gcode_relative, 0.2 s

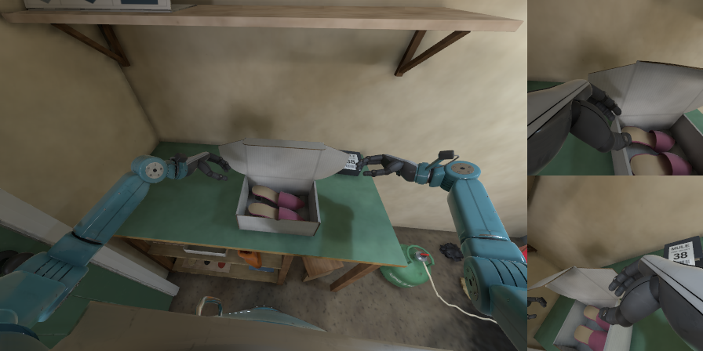R 547 -276 1062, -18 95 -24, 96 12 -25, 33, tips 15 23 125, 21 71 126, 4 71 125. L 510 183 1034, 3 -79 -61, -99 -11 9, 35, tips 15 -22 124, 21 -72 126, 4 -72 125. Base. Head 6 48. Camera 113 8 1476, 67 7 -74, 10 -99 0

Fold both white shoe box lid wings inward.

T1 G91 G1 X9.9 Y-6.0 Z2.6 A-2.9 B-5.8 C0.7 S34.3
T2 G91 G1 X20.7 Y36.1 Z16.1 A-6.3 B-0.7 C1.2 S34.7
